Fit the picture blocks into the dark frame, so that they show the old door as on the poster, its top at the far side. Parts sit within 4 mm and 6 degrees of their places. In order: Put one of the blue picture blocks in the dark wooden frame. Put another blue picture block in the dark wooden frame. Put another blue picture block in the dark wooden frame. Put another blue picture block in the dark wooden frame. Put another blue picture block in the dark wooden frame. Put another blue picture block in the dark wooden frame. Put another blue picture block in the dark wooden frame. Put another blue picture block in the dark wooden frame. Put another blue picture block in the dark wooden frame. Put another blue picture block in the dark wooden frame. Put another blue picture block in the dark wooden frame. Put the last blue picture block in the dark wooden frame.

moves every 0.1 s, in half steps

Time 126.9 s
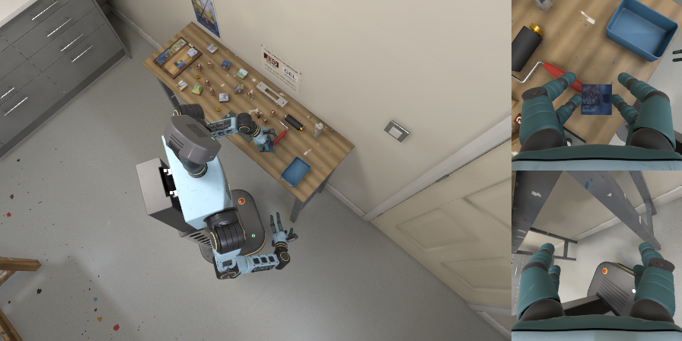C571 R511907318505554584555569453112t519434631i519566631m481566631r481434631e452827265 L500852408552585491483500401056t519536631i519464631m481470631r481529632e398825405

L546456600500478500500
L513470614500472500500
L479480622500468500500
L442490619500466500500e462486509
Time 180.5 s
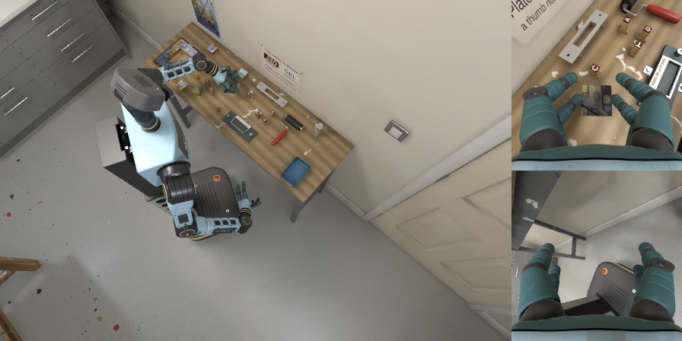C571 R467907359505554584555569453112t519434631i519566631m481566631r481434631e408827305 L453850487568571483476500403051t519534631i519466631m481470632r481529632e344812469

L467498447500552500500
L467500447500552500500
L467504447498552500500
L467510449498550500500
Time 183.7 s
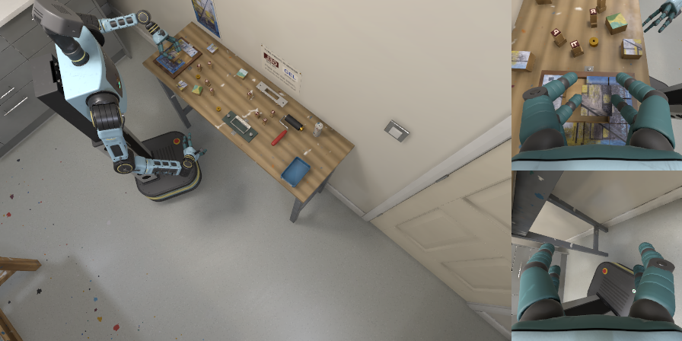C571 R390907432505554584556569453112t519434631i519566631m481566631r481434631e332827377 L365852544553571453434500425051t519534631i519466631m481470632r481529632e265807545

B491517500
B496509500
hold
hold
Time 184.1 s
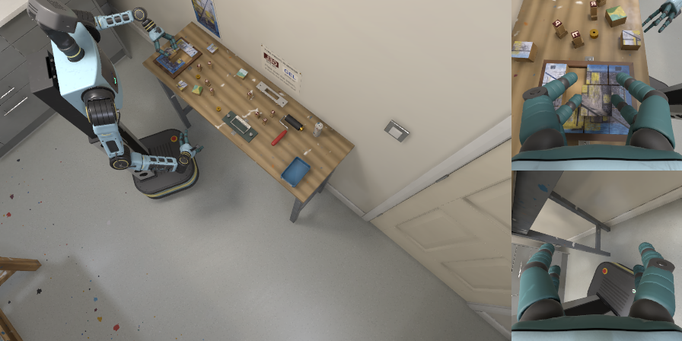C571 R386907436505554584556569453112t519434631i519566631m481566631r481434631e328827381 L362852548553571453434500425051t519534631i519466631m481470632r481529632e261807549

hold
hold
hold
hold
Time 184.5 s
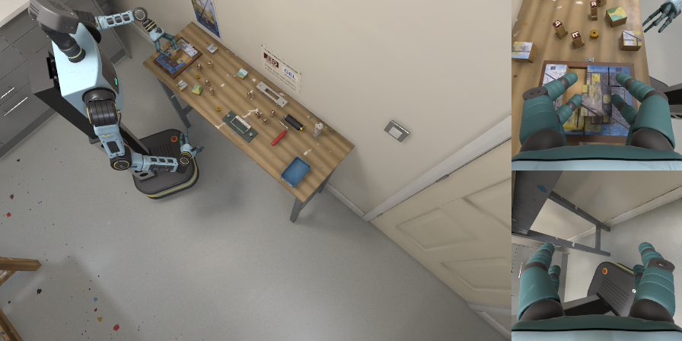C571 R387907435504554584556569453112t519434631i519566631m481566631r481434631e328827381 L362853548553571453434500425051t519534631i519466631m481470632r481529632e261807549

hold
hold
L504508489500502500500
L509516483500504500500
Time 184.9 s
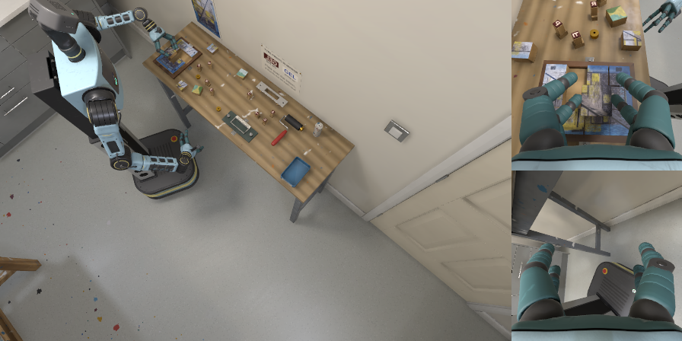C571 R387907435504554584556569453112t519434631i519566631m481566631r481434631e328827381 L362853547553571453433500425051t519534631i519466631m481470632r481529632e261807549

L509522483
L506520489
L501514494
L498508498
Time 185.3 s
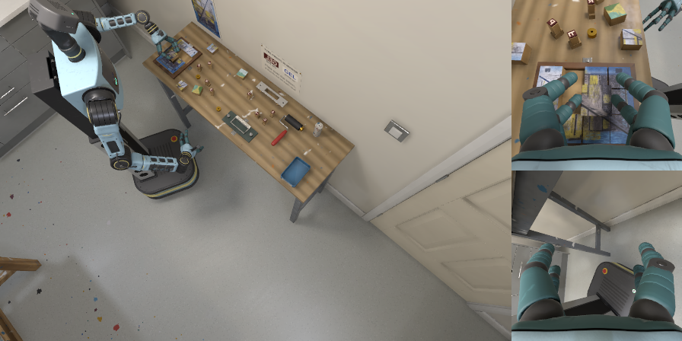C571 R387907435504554584556569453112t519434631i519566631m481566631r481434631e328827381 L363856545552571452432500426051t519534631i519466631m481470632r481529632e262808549

hold
L498502500
hold
L500500498
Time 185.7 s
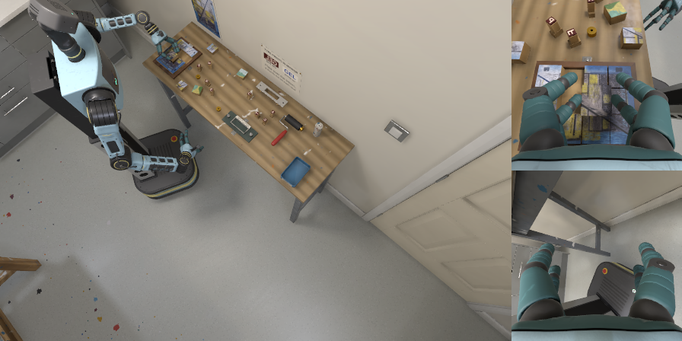C571 R387907435504554584556569453112t519434631i519566631m481566631r481434631e328827381 L363857546552571452432500426051t519534631i519466631m481470632r481529632e262808548

hold
hold
hold
L500502500
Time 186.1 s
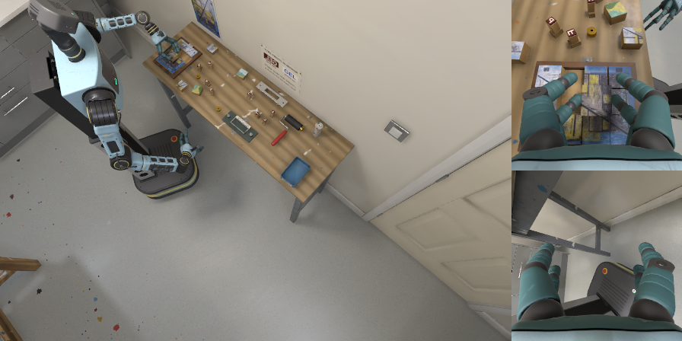C571 R387907435504554584556569453112t519434631i519566631m481566631r481434631e328827381 L363857545552571452432500426051t519534631i519466631m481470632r481529632e262809548

L502504500500502500500
L502506500
L502508500
L500512498
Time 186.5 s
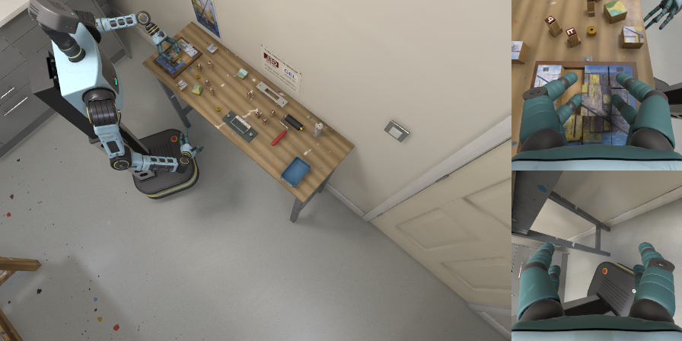C571 R387907435504554584556569453112t519434631i519566631m481566631r481434631e328827381 L364858546552571452432500427051t519534631i519466631m481470632r481529632e263809549

L500514498
L500516498
L498514500
L498510498
